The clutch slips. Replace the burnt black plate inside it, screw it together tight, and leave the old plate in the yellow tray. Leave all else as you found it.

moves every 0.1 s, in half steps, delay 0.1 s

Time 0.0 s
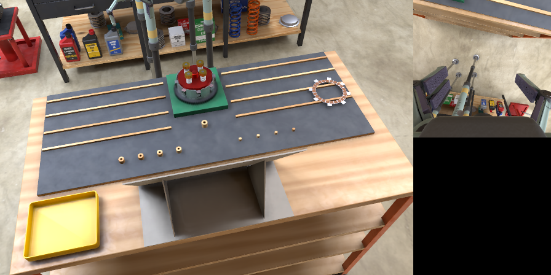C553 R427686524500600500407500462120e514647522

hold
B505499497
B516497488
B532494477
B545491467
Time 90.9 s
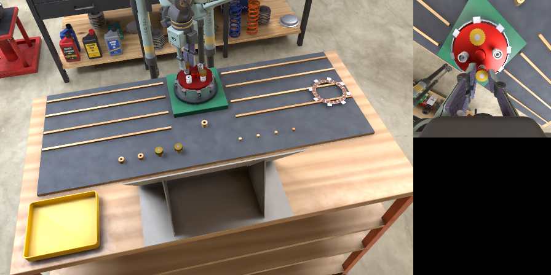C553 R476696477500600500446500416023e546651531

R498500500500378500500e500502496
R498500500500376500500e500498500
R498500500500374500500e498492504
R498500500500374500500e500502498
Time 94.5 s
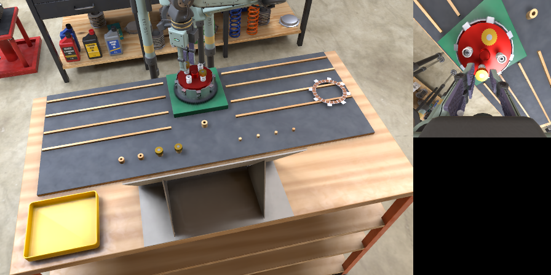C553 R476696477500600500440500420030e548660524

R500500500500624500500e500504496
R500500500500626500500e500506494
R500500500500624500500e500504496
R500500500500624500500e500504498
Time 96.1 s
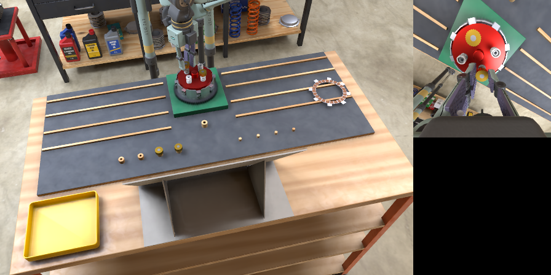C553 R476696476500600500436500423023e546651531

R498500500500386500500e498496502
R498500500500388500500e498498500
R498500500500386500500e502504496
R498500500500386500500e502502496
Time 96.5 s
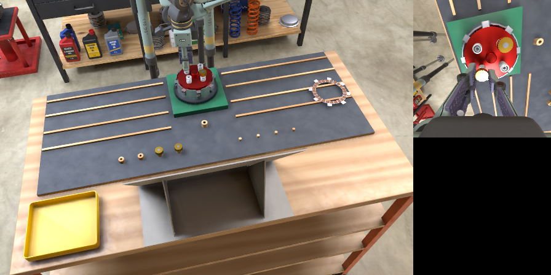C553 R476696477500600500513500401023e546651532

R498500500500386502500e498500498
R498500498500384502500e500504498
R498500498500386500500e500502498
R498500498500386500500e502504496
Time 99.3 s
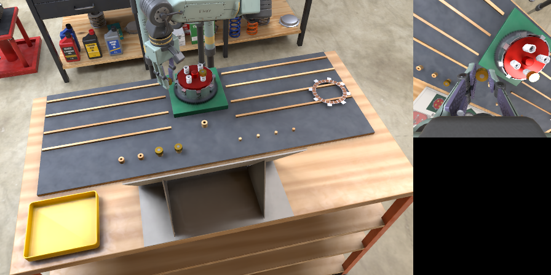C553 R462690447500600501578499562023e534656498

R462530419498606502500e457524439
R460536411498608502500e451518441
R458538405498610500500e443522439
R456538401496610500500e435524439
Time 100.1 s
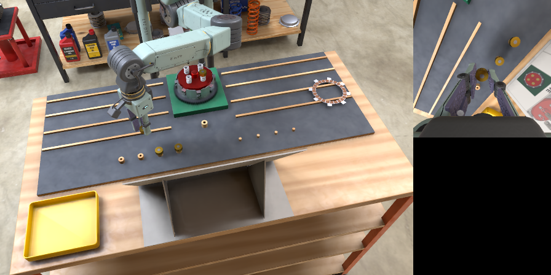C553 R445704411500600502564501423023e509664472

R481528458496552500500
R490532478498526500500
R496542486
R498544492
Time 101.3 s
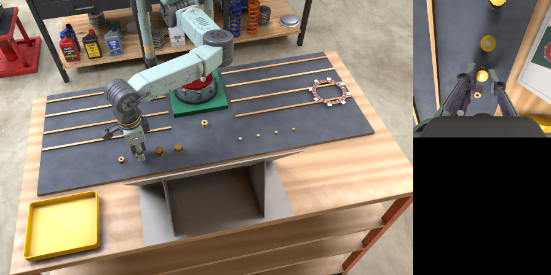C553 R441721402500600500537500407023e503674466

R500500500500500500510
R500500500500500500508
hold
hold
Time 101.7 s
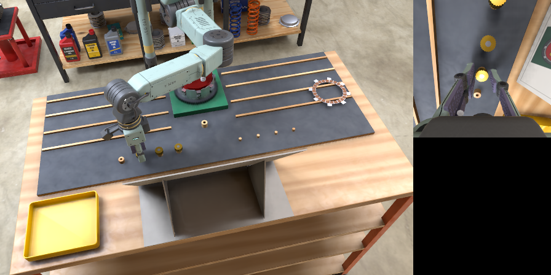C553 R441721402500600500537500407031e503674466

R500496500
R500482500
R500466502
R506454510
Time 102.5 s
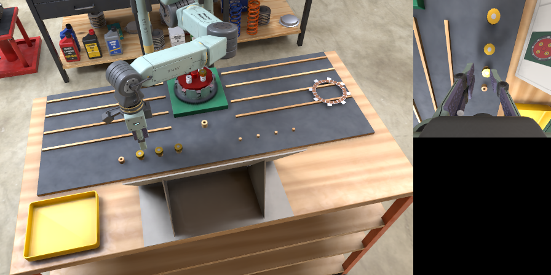C553 R446709409500600500514500401031e509668471

R558462577500598500500
R564458585502600500500e579478566
R564460585502600500500e571478565
R560462581502596500500e563482565
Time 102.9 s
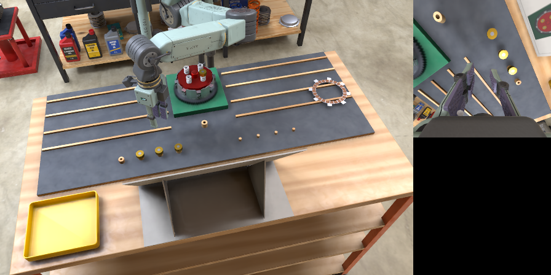C553 R459700425500600499446499416031e524663484

R556464575502596500500e555482565
R549470565502598498500e543488555
R543474557502598498500e535488551
R547476561502592500500e537492557
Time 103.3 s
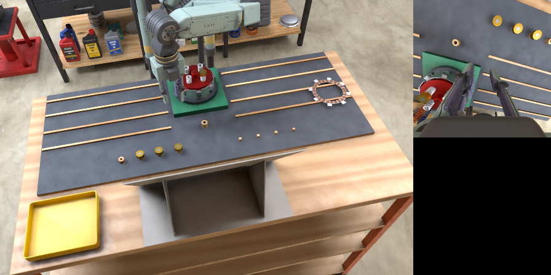C553 R469694440500600499404500471031e535660496

R553476569502584500500e541490569
R558478577502576500500e544492581
R564478583502574498500e544500587
R560484579502570500500e540516577
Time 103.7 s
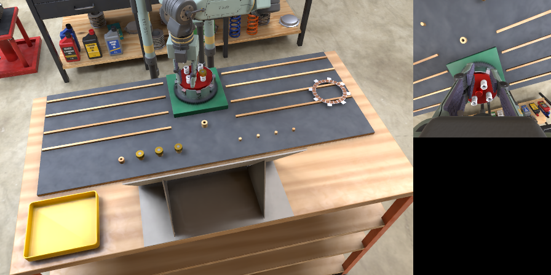C553 R481689455500600499404500527031e544659513

R551490569502564500500e533512573
R537494549502552500500e521508552
R525494535502538498500
R514498516502520500500
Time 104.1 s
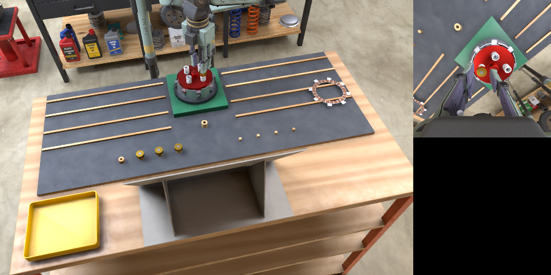C553 R489687467500600499421500561031e549662525

hold
hold
hold
R500514498500484498500
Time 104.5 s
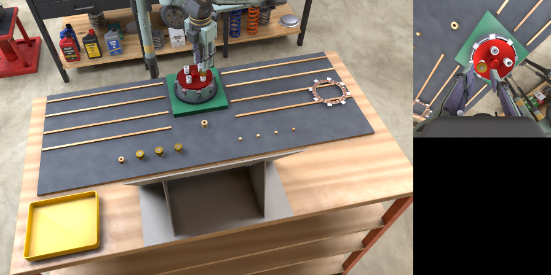C553 R490687467500600500423500564031e549663525

R500526500500468500500
R500530500500466500500
R500524500500474500500
R498520500500486500500
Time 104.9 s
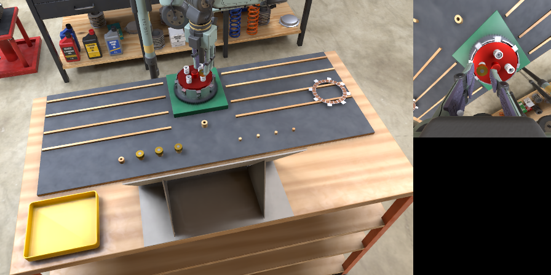C553 R490692467500600500412500548031e550663527

R500518500500494500500
R500518500
R500516500
hold
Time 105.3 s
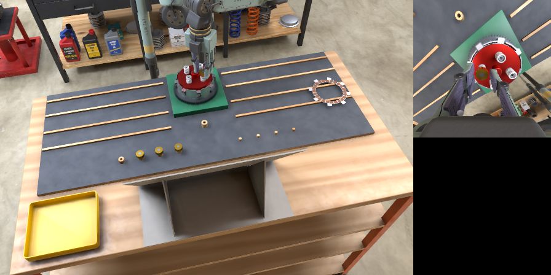C553 R490697467500600500410500544031e551664527

R500502500
hold
R500500500500500500481
hold
hold
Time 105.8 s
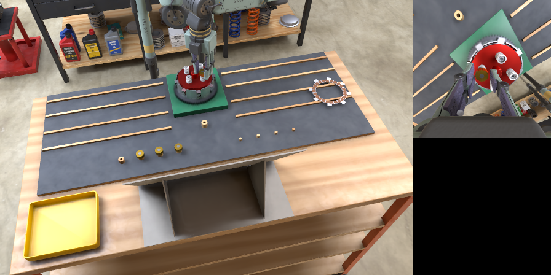C553 R490697467500600500410500544027e551664528

hold
hold
hold
hold
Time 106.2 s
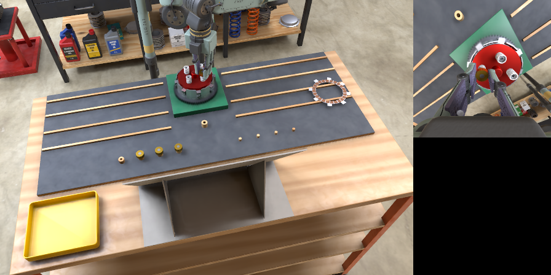C553 R490697467500600500410500544023e551664528

hold
hold
hold
R500500500500484500500e498486510
R500500500500464500500
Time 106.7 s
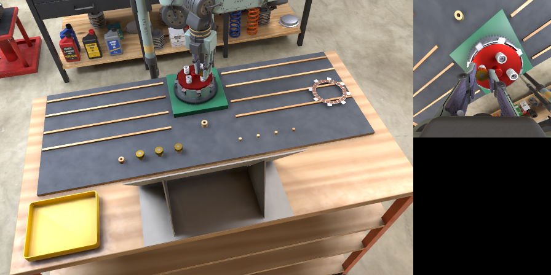C553 R490697467500600500410500543023e550664528

R500500500500438500500
R500500498500416500500e487452530
R500500500500398500500
R500500498498390500500e488462524
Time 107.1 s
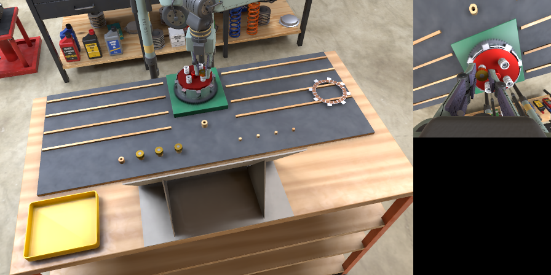C553 R490697467500600501400500506023e549658532

R500500500498384500500e496488510
R500500498500382500500e498494504
R500500500500384500500e498496504
R500500498500386500500e500500500
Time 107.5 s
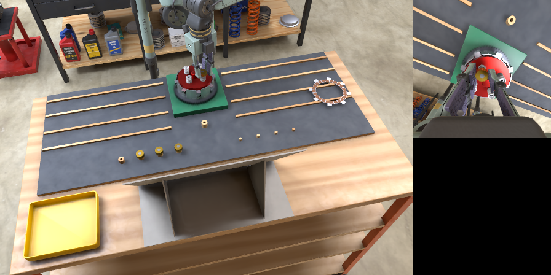C553 R490697467500600500433500426023e547652535

R500500500500382500500e502504498
R500500500500382500500e500498502
R498500500500382500500e500496504
R500500500500384500500e500500502
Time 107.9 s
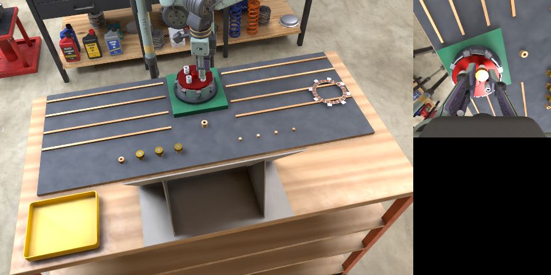C553 R490697467500600500509500400024e547652535

R498500500500384500500e502502500
R500500500500384500500e500498502
R498498500500382500500e498496502
R500498500500382500500e500500500
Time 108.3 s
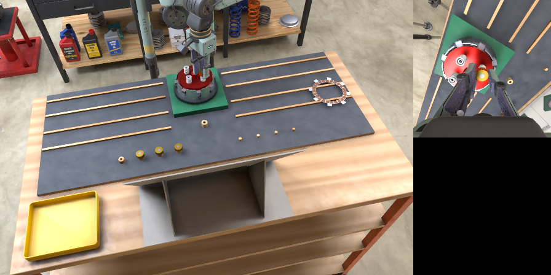C553 R490697467500600500579500439024e547652535

R498498500500384500500e500502498
R498500500498382500500e498496502
R498500500500382500500e498494504
R498500500500386500500e500500498
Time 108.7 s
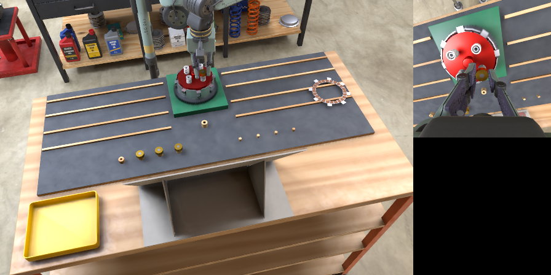C553 R490697467500600500600500507023e547653535

R498500500500384500500e500502496
R498498500500382500500e498498500
R498498498500382500500e498494502
R498500498500382500500e500500500
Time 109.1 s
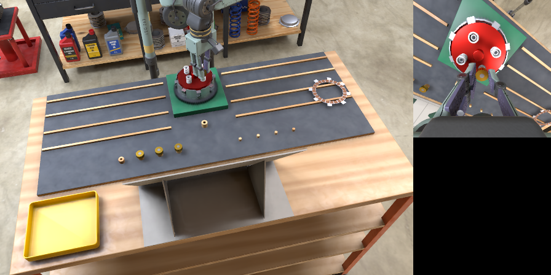C553 R490697467500600500564500577023e547653535

R498500498500384500500e496488506
R498500498500392500500e498492506
R500500498498428500500
hold
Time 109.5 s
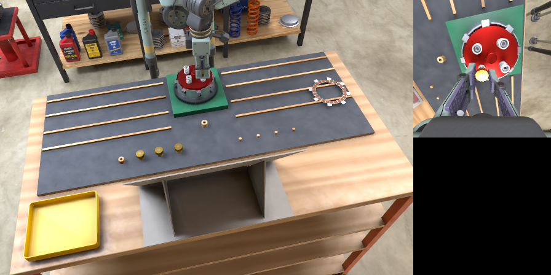C553 R490697467500600500482500598023e547651536

R500500498500492500500
hold
hold
R500500500500500500500
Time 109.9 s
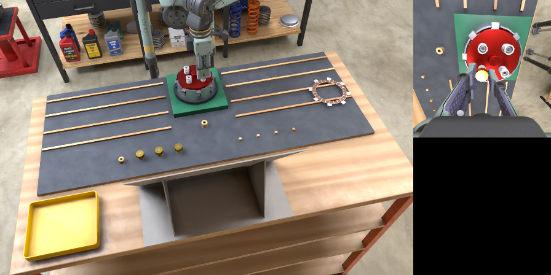C553 R490697467500600500477500597023e546651536

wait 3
R500500500500500500510
R500500500500500500507
hold
hold
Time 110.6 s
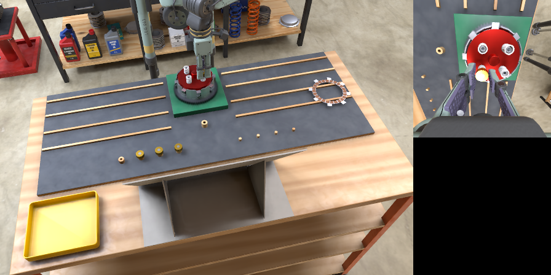C553 R490697467500600500477500597030e546651536

R500500500500504500500
R500500500500538500500
R500500500500586500500
R500500500500614500500
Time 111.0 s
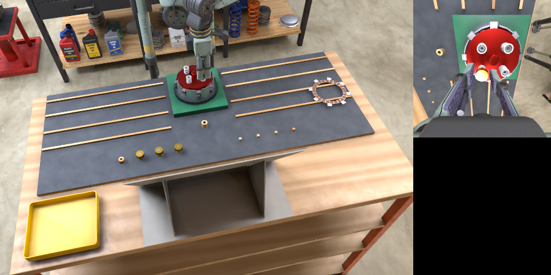C553 R490697467500600500495500600030e548655534

R500500500500622500500e513544472
R500500500500622500500e504514492
R500500500500626500500e500504496
R500500500500624500500e500502498
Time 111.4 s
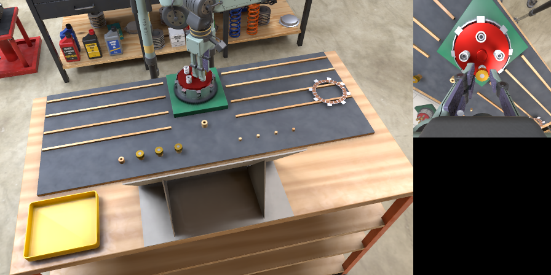C553 R490697467500600500573500568030e550661530

R500500498500626500500e500502498
R500500500500622500500e500498502
R500500500500622500500e500494506
R500500500500622500500e500502498
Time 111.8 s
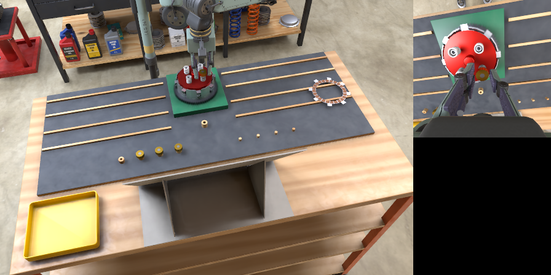C553 R490697467500600500599500485030e550661530

R500500500500624500500e502506496
R500500500500624500500e500500500
R500500500500624500500e500498502
R500500500500624500500e500498502
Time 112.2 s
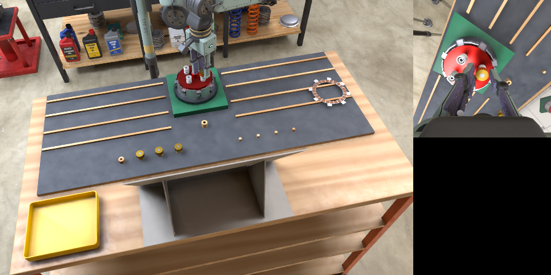C553 R490697467500600500549500413030e550661530

R500500500500622500500e502506496
R500500500500624500500e500502498
R500500500500626500500e500498502
R500500500500624500500e500498502
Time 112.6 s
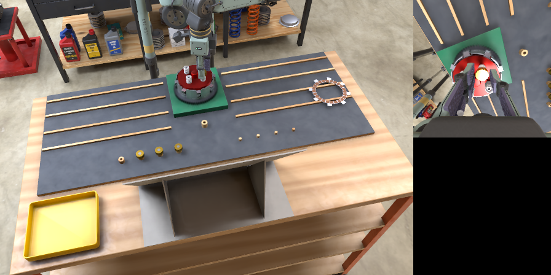C553 R490697467500600500464500407030e550661530

R500500500500624500500e500498502
R500500500500626500500e500498502
R500500500500622500500e500500500
R500500500500624500500e500500500
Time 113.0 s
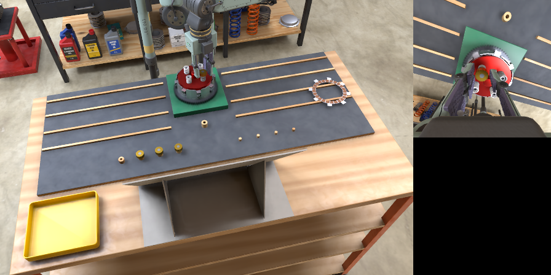C553 R490697467500600500405500470030e550661530

R500500500500622500482e502514490
R500500500500588500500
R500500500500542500500
R500500500500480500500
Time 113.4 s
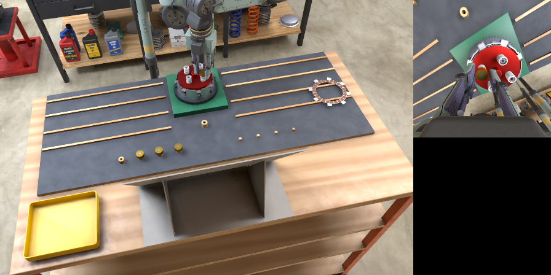C553 R490697467500600500408500540024e551665528

R500500500500424500500e489456528
R500500500500392500500
R500500500500382500500
R500500500500382500500e486458524
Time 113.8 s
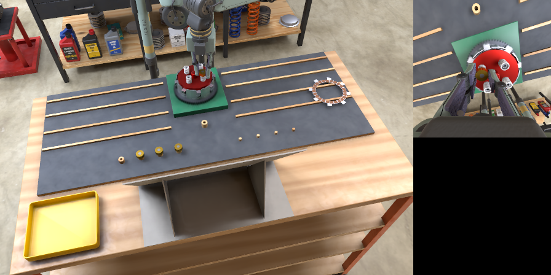C553 R490697467500600500401500487024e548655534

R500500500500384500500e494484508
R500500500500384500500e498496502
R500500500500384500500e498496502
R500500500500384500500e500498502
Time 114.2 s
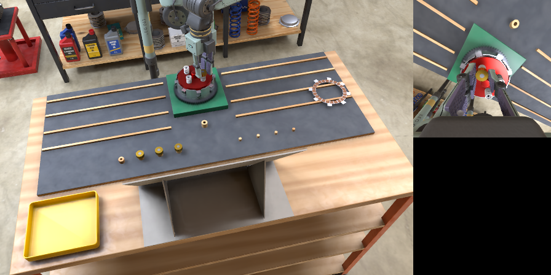C553 R490697467500600500441500419023e547652535

R500498500500380500500e502502500
R500500500500382500500e500500500
R500500500500382500500e498494504
R500500500500382500500e498496502
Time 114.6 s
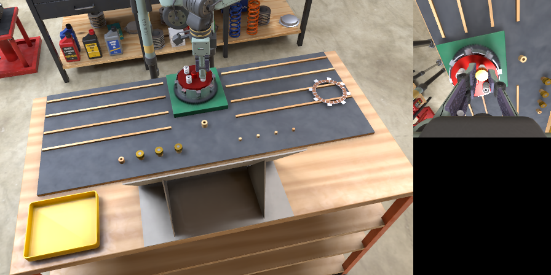C553 R490697467500600500511500401023e547652535

R500500500500382500500e502502500
R500500500500382500500e500500500
R500500500500384500500e502506498
R500500500500386500500e502504498
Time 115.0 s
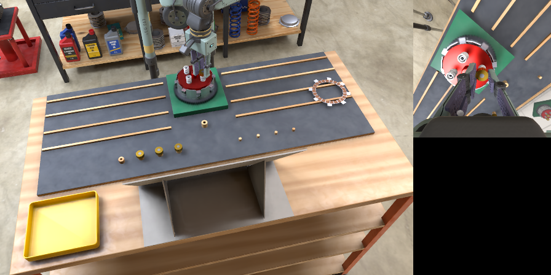C553 R490697467500600500587500451022e547652535

R500500500500384500500e502504498
R500500500500382500500e502504498
R500500500500384500500e500500500
R498500500500384500500e498494504
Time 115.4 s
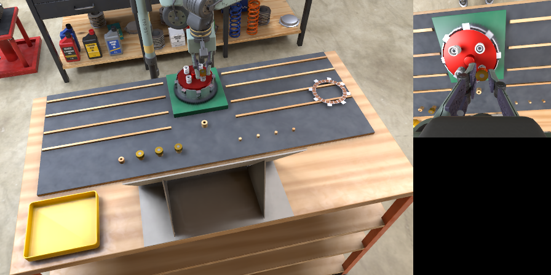C553 R490697467500600500595500531022e547653535

R498500500500384500500e498496502
R498500500500386500500e500500500
R498500500500384500500e500500500
R500500500500386500500e498494504
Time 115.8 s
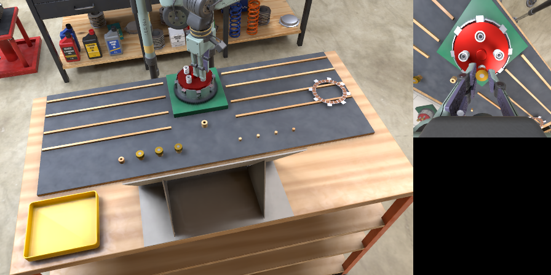C553 R490697467500600500541500591022e547652536

R500500500500388500500e498494504
R500500500500422500500e500500498
R498500500500466500500
hold
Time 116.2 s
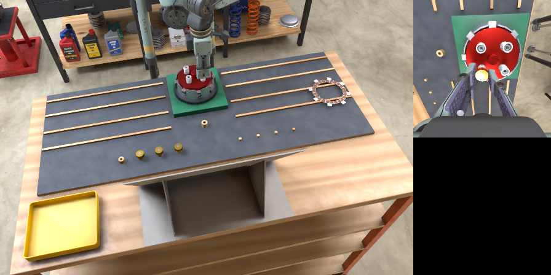C553 R490697467500600500479500598022e547651536

R500500500500500500500
R500500500500500500510
R500500500500500500507
hold
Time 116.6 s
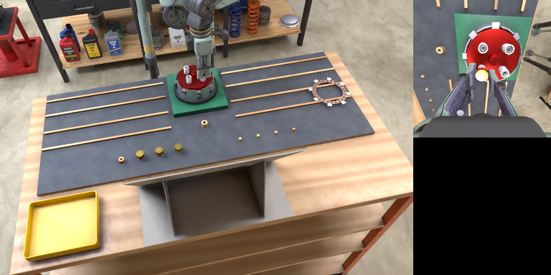C553 R490697467500600500476500597027e547652536

hold
R500500500500504500500
R500500500500540500500
R500500500500586500500
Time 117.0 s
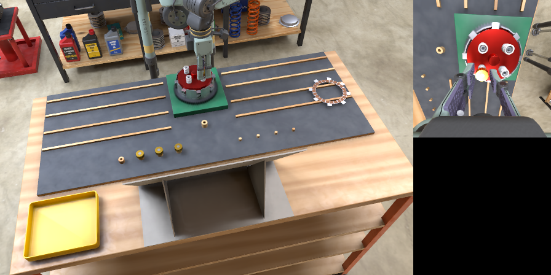C553 R490697467500600500479500598030e548653535

R500500498500612500500
R500502500500620500500e510538476
R500500500500622500500e502510494
R500500500500622500500e498496502
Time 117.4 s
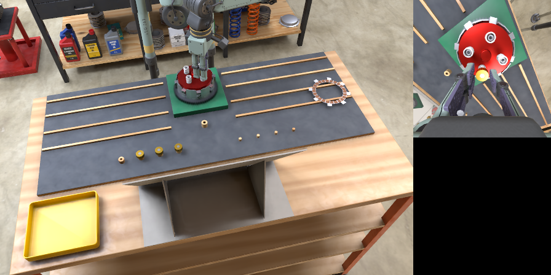C553 R490697467500600500546500589030e550661530

R500500500500620500500e500504496
R500500500500622500500e500504496
R500500500500620500500e500498500
R500500500500622500500e500496502
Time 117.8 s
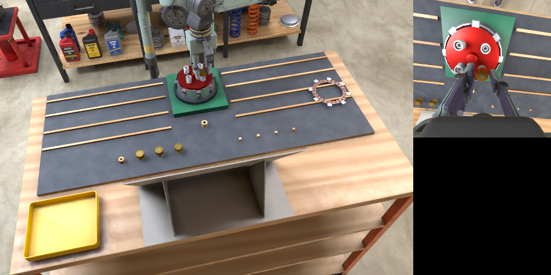C553 R490697467500600500598500521030e550661530

R500500500500622500500e498494502
R500500500500620500500e500502500
R500500500500622500500e502504500
R500500500500618500482e500496504
